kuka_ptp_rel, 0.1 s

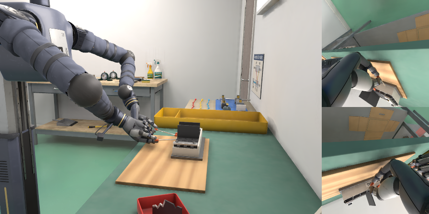R joints 58 16 -114 103 -11 -79 -17, 491 -16 47, 94 -31 -12, 14 70 -70, 2, tips 15 34 124, 16 58 126, 6 43 74, -10 40 66, -22 39 59. L joints 65 51 -114 119 0 -37 -43, 468 132 48, 93 -10 -35, 33 63 70, 0, tips 15 -37 125, 16 -56 126, 6 -44 66, -10 -42 59, -21 -40 55. Torso joints 813. Base. Camera 630 -1007 373, -11 97 -19, 99 12 1

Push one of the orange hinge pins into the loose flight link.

R: GRIP(0.0)
R: SET_thumb({thumb_x -0.9, thumb_y 2.7, thumb_z 0.0})
R: SET_index({index_x -0.5, index_y -2.6, index_z 0.0})
